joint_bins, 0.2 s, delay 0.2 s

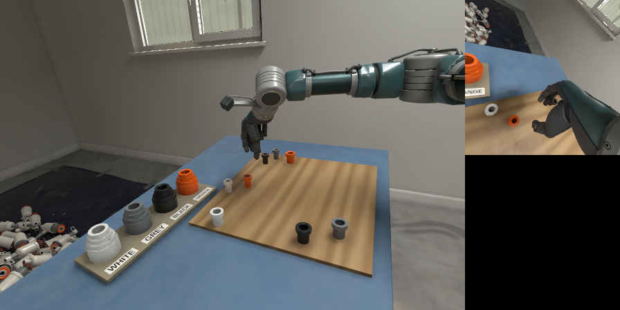R joints 44 83 -44 91 49 -77 72, 497 -575 107, 0 0 -100, 48 -88 0, 41, tips 15 19 125, 24 74 125, 6 75 125, -10 40 66, -22 39 59. Torso joints 635. Base. Camera 376 125 406, 23 -89 -40, -97 -22 -9

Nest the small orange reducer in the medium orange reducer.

119 144 121 120 140 146 129 109 128 128 128 128 128 128 128 128 128 128 128 128 128 128 128 128 128 128 128
